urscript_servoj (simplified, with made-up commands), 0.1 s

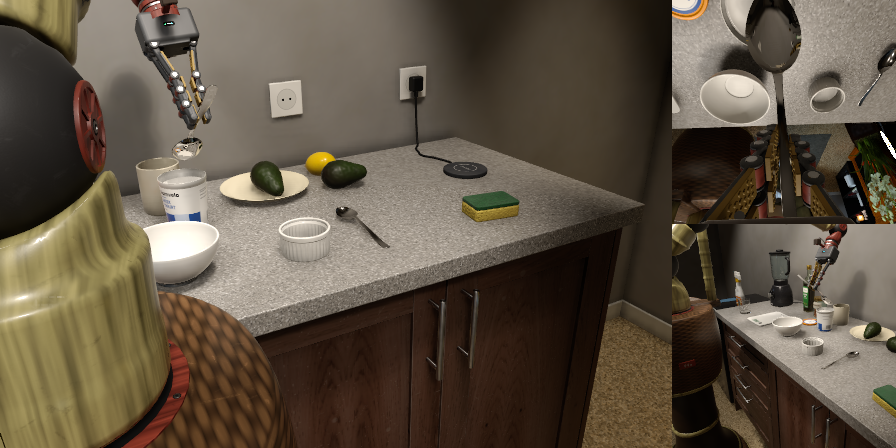R joints -73 43 15 57 -15 96 -18, 280 579 242, 10 -56 -82, 99 9 6, 11. Torso joints 348. Camera 76 -369 445, 40 83 -40, 90 -44 -3
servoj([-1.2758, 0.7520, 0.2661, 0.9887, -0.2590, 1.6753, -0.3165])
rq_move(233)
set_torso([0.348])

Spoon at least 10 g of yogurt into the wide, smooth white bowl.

servoj([-1.3063, 0.7848, 0.2516, 0.9598, -0.2543, 1.7252, -0.2996])
rq_move(255)
